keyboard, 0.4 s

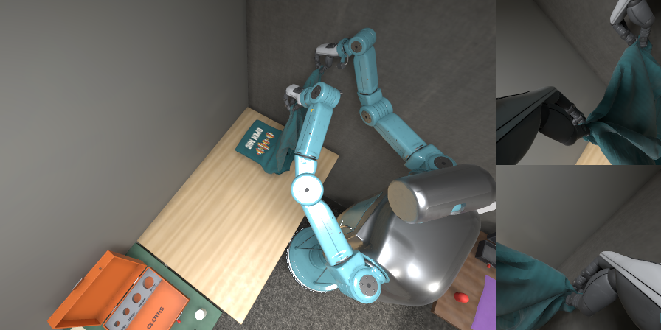R 285 773 810, -6 100 6, -69 -9 72, 0, tips 15 28 124, 21 43 123, 4 44 124. L 155 761 601, -7 99 8, 59 11 -80, 0, tips 16 -35 124, 22 -50 125, 4 -46 125. Base. Camera 1385, -2 91 42, 100 2 0

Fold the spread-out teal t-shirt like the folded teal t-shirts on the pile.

R> d1 r40 s1 L> d1 r40 s1
